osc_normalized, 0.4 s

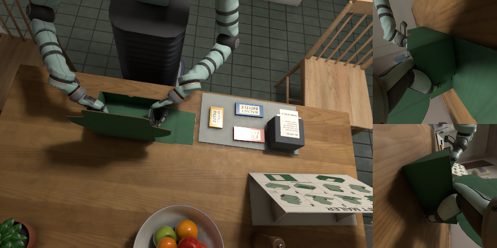R 523 -121 22, 52 13 -84, 1 99 16, 30, tips 13 18 105, 18 60 105, 4 60 105. L 515 98 43, 83 0 -56, 0 100 0, 0, tips 10 -35 103, 18 -45 104, 4 -45 105. Base. Camera 849 133 977, -35 8 -93, -11 99 12

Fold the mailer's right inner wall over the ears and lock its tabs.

[-0.091, -0.039, 0.278, -0.003, 0.028, -0.032, 0.26, -0.001, 0.006, 0.000, 0.000, 0.000, 0.000, 0.000, 0.000, 0.000, 0.001, -0.002, 0.000, 0.000, 0.000, 0.000, 1.00, -0.039, 0.184, 0.104, 0.012, -0.094, 0.044, -0.008, -0.085, 0.047, 0.000, 0.000, 0.000]
